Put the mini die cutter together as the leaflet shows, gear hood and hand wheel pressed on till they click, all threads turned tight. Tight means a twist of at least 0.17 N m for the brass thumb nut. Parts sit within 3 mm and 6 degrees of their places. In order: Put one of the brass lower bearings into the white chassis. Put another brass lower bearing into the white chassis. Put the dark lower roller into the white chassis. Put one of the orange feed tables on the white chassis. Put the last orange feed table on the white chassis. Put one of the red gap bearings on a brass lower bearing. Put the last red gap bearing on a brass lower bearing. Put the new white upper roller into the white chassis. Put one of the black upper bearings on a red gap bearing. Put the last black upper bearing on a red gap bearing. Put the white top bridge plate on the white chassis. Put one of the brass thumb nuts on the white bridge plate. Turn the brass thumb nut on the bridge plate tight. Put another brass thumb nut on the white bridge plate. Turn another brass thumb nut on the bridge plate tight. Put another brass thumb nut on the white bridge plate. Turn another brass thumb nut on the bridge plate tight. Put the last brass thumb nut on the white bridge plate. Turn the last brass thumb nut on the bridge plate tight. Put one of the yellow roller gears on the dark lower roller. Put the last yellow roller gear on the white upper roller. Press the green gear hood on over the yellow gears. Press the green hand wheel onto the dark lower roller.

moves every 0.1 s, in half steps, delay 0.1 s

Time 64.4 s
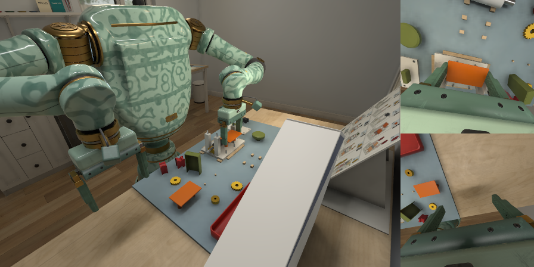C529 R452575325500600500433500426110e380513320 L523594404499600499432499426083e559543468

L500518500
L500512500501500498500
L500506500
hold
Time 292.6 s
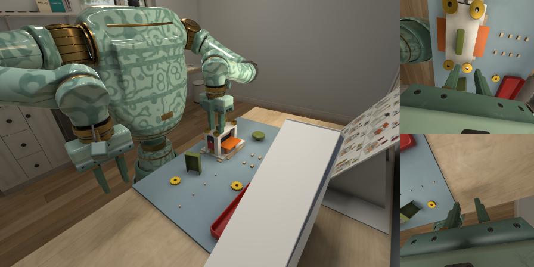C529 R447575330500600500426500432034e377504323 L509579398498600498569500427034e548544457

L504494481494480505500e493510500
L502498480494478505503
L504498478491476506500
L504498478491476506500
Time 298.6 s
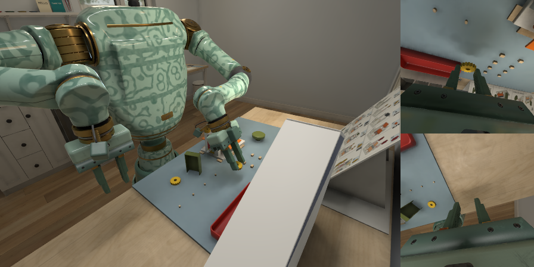C529 R447575330500600500426500432034e377504323 L524595367535590475558500581031e539547445

L507472569517462532500
L507472566516462533500
L505472565514462535500
L505472565512462535500
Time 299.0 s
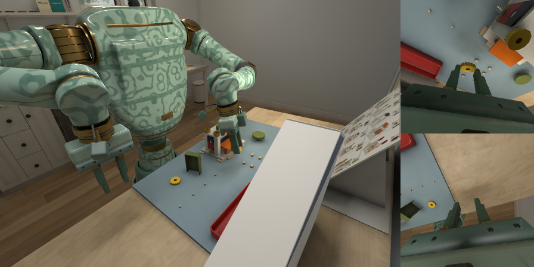C529 R447575330500600500426500432034e377504323 L525589381518598493535500594031e546543450

L503472564509462536500
L505470562506462536500
L506470561503462537500
L504472560500462537500
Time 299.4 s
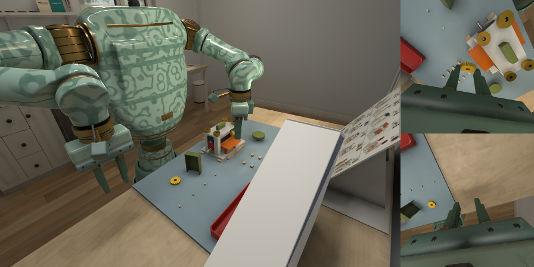C529 R447575330500600500426500432034e377504323 L526583394494600501509499600031e554538461

L503476554500466534500
L503480544497472528500
L503486534498478520500
L503490527497482518500
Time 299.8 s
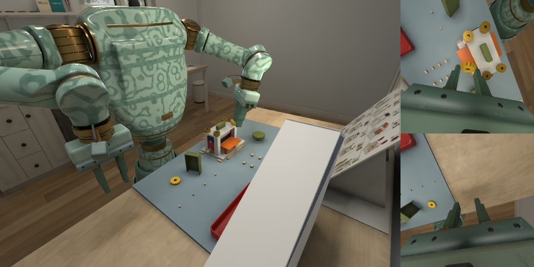C529 R447575330500600500426500432034e377504323 L527578405471596497485499599031e558537477

L503494524498484516500
L503496524497486515500
L501498523495486514500
L502498521495486514500
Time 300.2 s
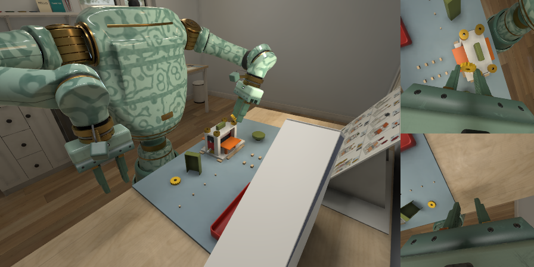C529 R447575330500600500426500432034e377504323 L528576410461591491473498596031e558537486

L502498521495486514500
L502498521495486514500
L503500524495484514500
L503500524495484514500
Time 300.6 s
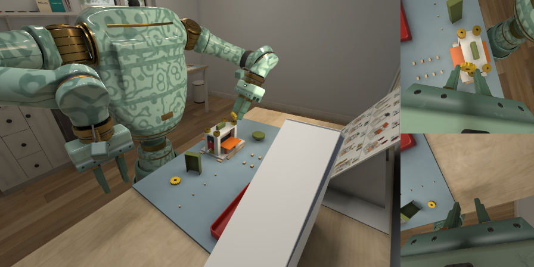C529 R447575330500600500426500432034e377504323 L529576415453587483463499593031e557538496

L503500524492484514500
L504498522492484514500
L504498522492484514500e482502549
L504498522492484514500e482502549
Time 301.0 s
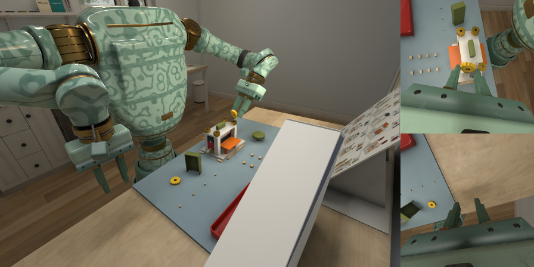C529 R447575330500600500426500432034e377504323 L529576419448582474454499589031e555538506

L504502522491484513500
L505506523492484511500
L506522529488482516500
L506548536485476521500
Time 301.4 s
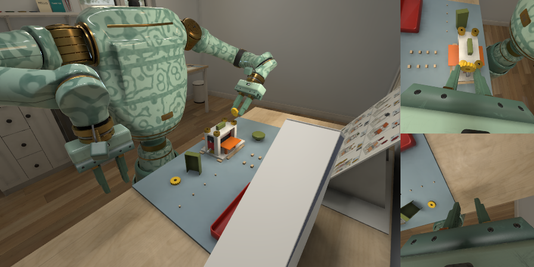C529 R447575330500600500426500432034e377504323 L531576424444574462443499582031e551538517

L509566536484474518500
L508570530486478512500
L505566521490486507500
L502556511495492504500
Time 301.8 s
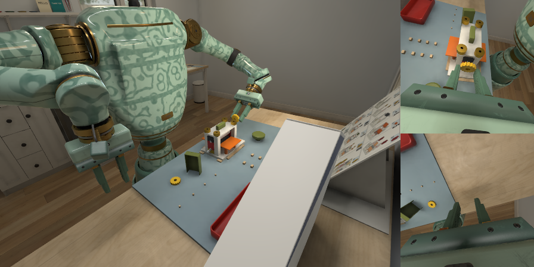C529 R447575330500600500426500432034e377504323 L532588431443561445430499571031e544538528

L500536503
L500514500
hold
hold
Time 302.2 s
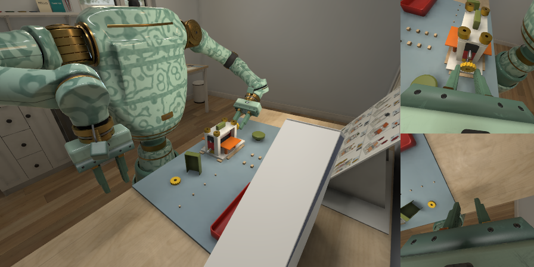C529 R447575330500600500426500432034e377504323 L533596432444559442427499569031e541542529

L495516497
L491534491500498500500
L489536487
L488526486
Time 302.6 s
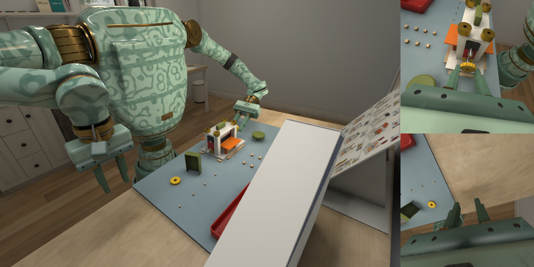C529 R447575330500600500426500432034e377504323 L532598432444559442428499569031e540544528

L488512486
L490504490
L491500491
L491498491
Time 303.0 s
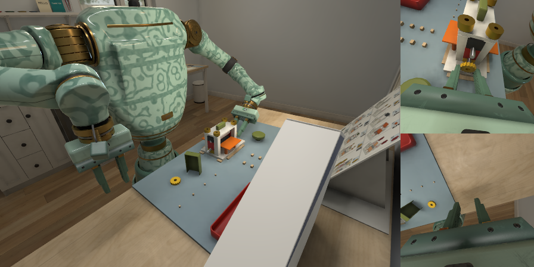C529 R447575330500600500426500432034e377504323 L530603429445559442427499568031e539548526

hold
hold
hold
L497500498
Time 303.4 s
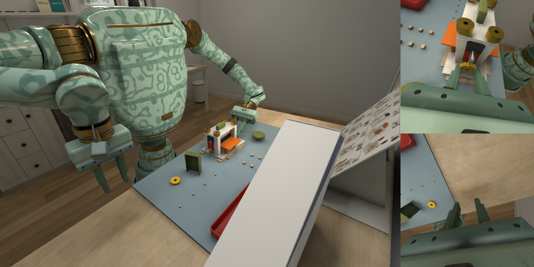C529 R447575330500600500426500432034e377504323 L529603427445559441427499568031e539548525

L495500494
L493500493
L493500493
hold
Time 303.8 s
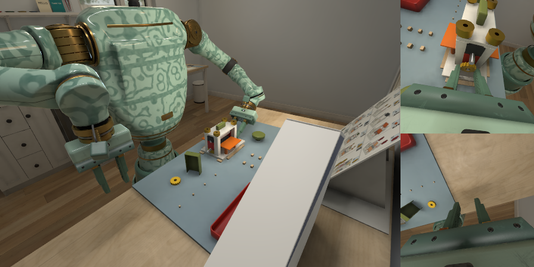C529 R447575330500600500426500432034e377504323 L528603426445559442427499568031e539549525

hold
hold
R488500486 L500500500500498500511
R475498470 L502496501
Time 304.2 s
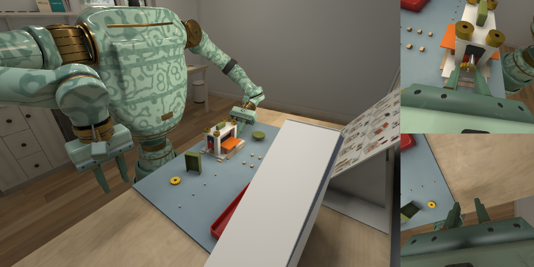C529 R447575329500600500427500432034e377504323 L527603426445559441427499568031e539549525

R459498454 L511484513500500500500
R451500445 L521468522
R446500442 L518446520
R449500444 L506426509
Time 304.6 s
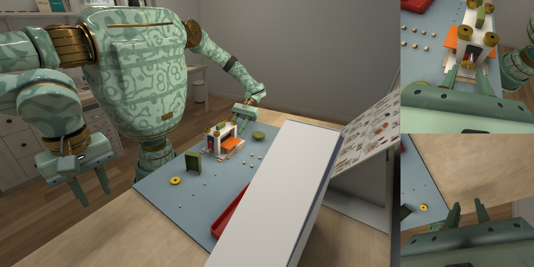C529 R438575320500600501426500432034e369505327 L530599429445559441427499568042e540546527

R458500455 L500416503
R472500467 L498420499
R486498482 L496436495504504498500
R495498494 L490452490506508495500
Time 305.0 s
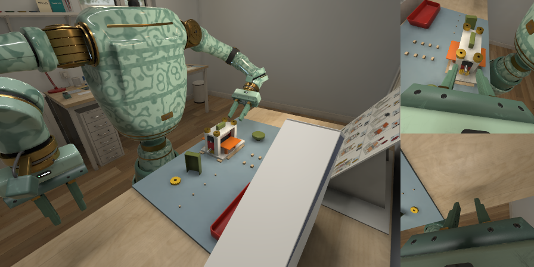C529 R430575311500600501426500432034e363506331 L530582429445560442427499568042e543536530

L481468482509516491500
R500500500498500499500 L474478474511522488500
L467488467516528482500
L462492460520532475500
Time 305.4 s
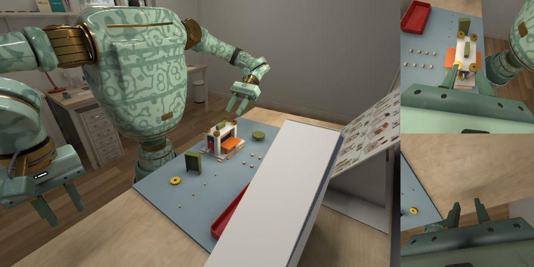C529 R430575311500600500426500432034e362506331 L526576425443568453436499577042e547537524

L465494460519534474500
L470496463516530474500
R499498502 L477498471510524480500
L479498478507518483500
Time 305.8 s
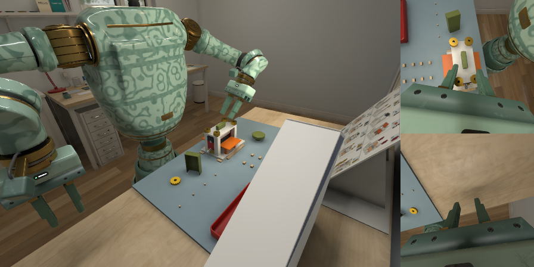C529 R430575311500600500426500432034e362506331 L519575417449582475455499589042e554541504

L479500475507520483500
L473502466509528477503
L467502457508534471500
L464502454508536469500
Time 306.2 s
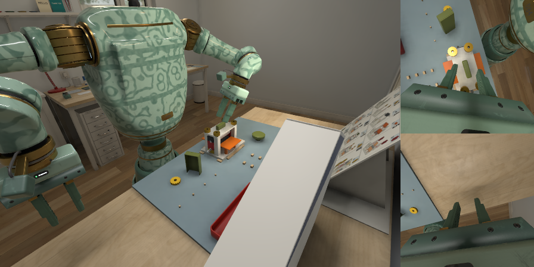C529 R430575311500600500426500432034e362506331 L514576411458590488471499596045e556541488

L467502457506534467500
L470500459504530471500
L477500466501524478500
L483500476500518483500
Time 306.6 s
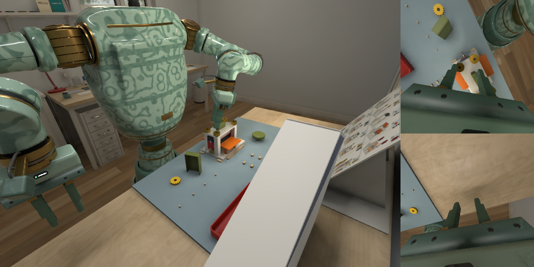C529 R430575311500600500426500432034e362506331 L507576402477597500494499600045e556537466

L487500481500514486500
L485500480499516487500
L481502472497520483500
L477504464496526478500
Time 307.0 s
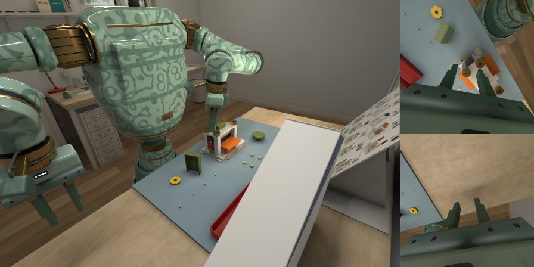C529 R430575311500600500426500432034e362506331 L504577397488599502506499600045e553534456

L471508455495530472500e459496431
L467512449493534468503
L464514444490538466500
L463514442487540466500
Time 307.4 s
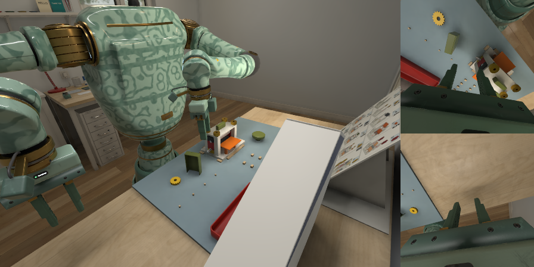C529 R430575311500600500426500432034e362506331 L498579387509600498528499596048e545533442

L463514442484538467500
L463514442482538470500e440526460
L462514440481538472500e441536470
L460516439478538472500
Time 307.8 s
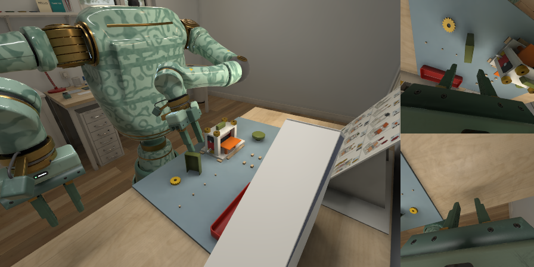C529 R430575311500600500426500432034e362506331 L490582375528594482553500584048e533535430

L460524439477538474500
L460530442477538476500
L468532452481532482500
L476528465484522488500
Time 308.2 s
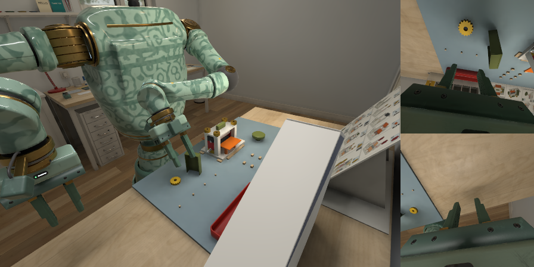C529 R430575311500600500426500432034e362506331 L482587362537584460574499568048e522542426

L488518482489512495500
L496508495
hold
hold
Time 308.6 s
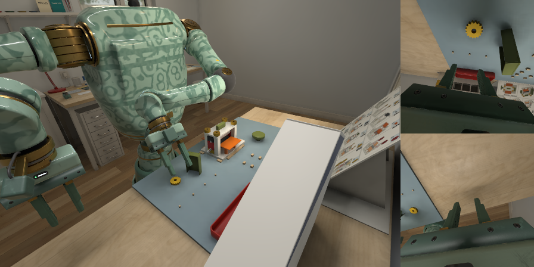C529 R430575311500600500426500432034e362506331 L480590359537580452578500562048e519543426

hold
B499500500
B491500500
B479500500
B472500500
B477500500
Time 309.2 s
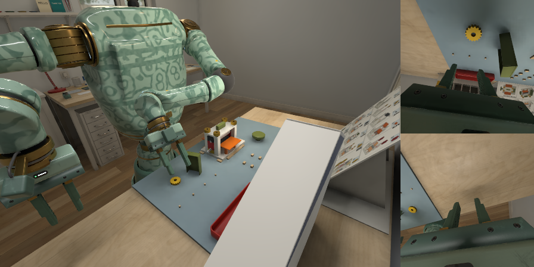C529 R428576313500600500426500432034e359506334 L478591361537580453578501562048e517544429

hold
hold
hold
hold
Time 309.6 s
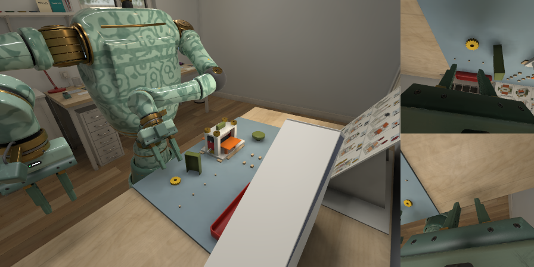C529 R423575317500600500426500432034e355506338 L473591366537580452578501562048e512544433

hold
hold
hold
hold
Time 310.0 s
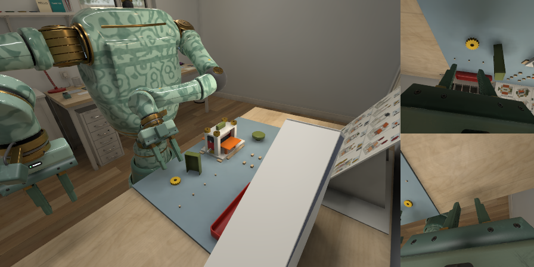C529 R423575317500600500426500432034e355506338 L473590365537580452578501562048e512544432

hold
L500520503
L500542503
L500548503
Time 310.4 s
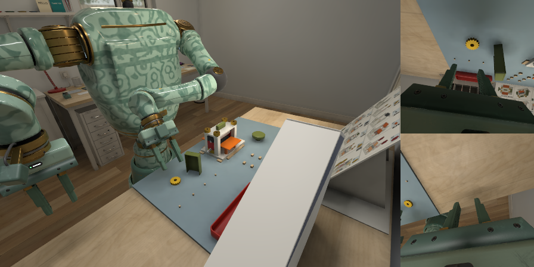C529 R423575317500600500426500432034e355506338 L473592366537580452578500562048e512544433

L499540502
L499524502
hold
hold
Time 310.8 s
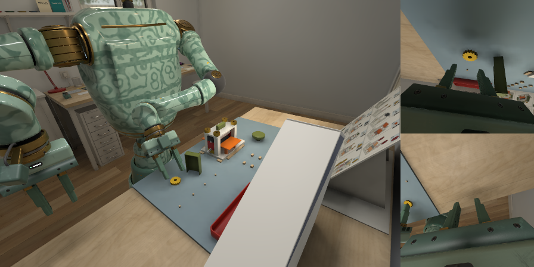C529 R423575317500600500426500432034e355506338 L473600366537580452578500562048e511547434

hold
hold
L499514502501500498500
L499530502
L499534502501502498500
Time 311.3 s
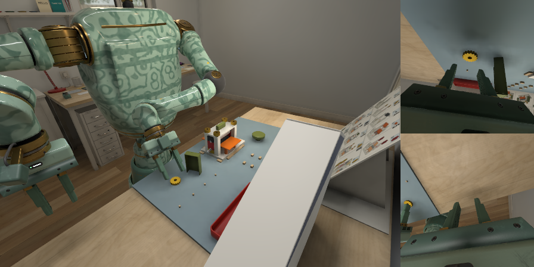C529 R423575317500600500426500432034e355506338 L473602366537580453578500562048e511547434

L499528502
L499518502
hold
hold
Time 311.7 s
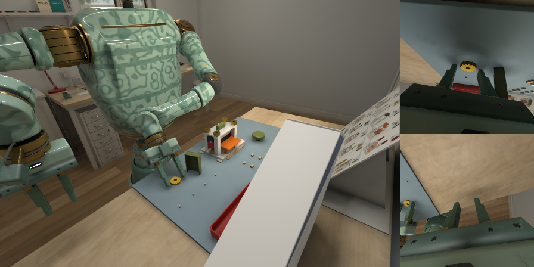C529 R423575317500600500426500432034e355506338 L473608366538580453579499561048e509549434

L500498503500500500460
L502498501500500500460
L500500500500500500460
L500500500500500500490
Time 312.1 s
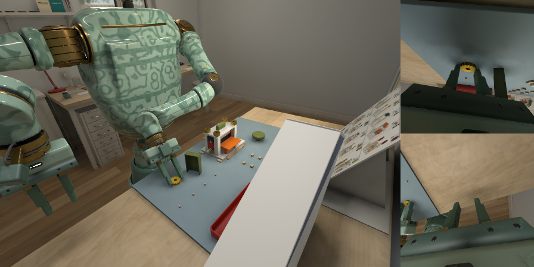C529 R423575317500600500426500432034e355506338 L473608366538580453579499561032e509549434

L499500502500500500490
L499500502500500500490
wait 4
L502474501
L500444503502498501500
